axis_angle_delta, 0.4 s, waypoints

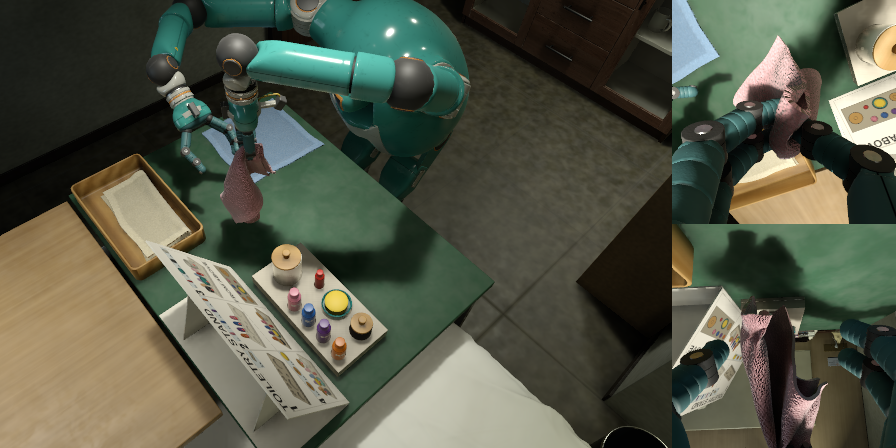R 544 -52 153, 1 81 -59, -100 1 0, 80, tips 0 -49 145, 12 48 147, -12 48 147. L 539 79 277, 0 -1 -100, 49 87 0, 0, tips 0 10 146, 12 -5 147, -12 -5 148. Base. Camera 942 719 1057, -43 -40 -81, -73 68 5

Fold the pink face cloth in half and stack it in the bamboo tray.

right gripper: 8.0; thumb: 0.0 -0.1 0.0; index: 0.0 0.0 0.0; middle: 0.0 0.0 0.0
left position: 0.0 0.0 0.0; thumb: 0.0 -2.4 -1.3; index: 0.0 1.7 -0.9; middle: 0.0 2.1 -1.1
